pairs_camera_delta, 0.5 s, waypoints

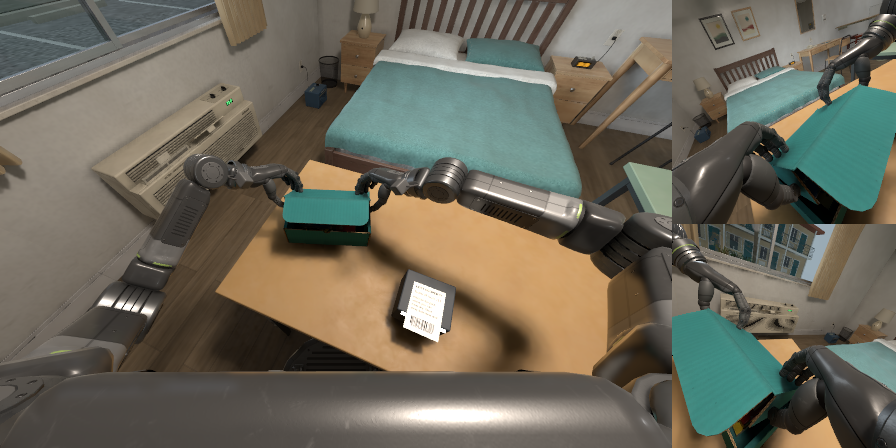R 81 -68 625, -41 53 74, -45 -83 34, 46, tips 15 16 124, 21 76 125, 4 78 125, -12 77 122, -27 80 109. L -125 -78 632, 41 57 71, -55 78 -31, 47, tips 14 -15 125, 21 -76 125, 4 -78 125, -13 -78 121, -27 -80 109. Base. Head 0 54. Camera 1410, 0 -57 -82

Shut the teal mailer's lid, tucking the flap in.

R: position x=+0 y=+5 z=+4 rotation rx=-0.5 ry=+0.2 rz=+0.0 grip=-15 thumb thumb_x=+2 thumb_y=+4 thumb_z=+0 index index_x=+0 index_y=-1 index_z=+1 middle middle_x=+0 middle_y=-1 middle_z=+0 ring ring_x=+0 ring_y=+0 ring_z=+0 little little_x=+0 little_y=+0 little_z=+0 | L: position x=-2 y=+4 z=+2 rotation rx=+1.5 ry=+1.0 rz=+0.6 grip=-15 thumb thumb_x=+3 thumb_y=-4 thumb_z=-1 index index_x=+0 index_y=+2 index_z=+0 middle middle_x=+0 middle_y=+1 middle_z=+0 ring ring_x=+0 ring_y=+0 ring_z=+0 little little_x=+0 little_y=+0 little_z=+0 | base forward=+0 left=+0 turn_left=+0.0
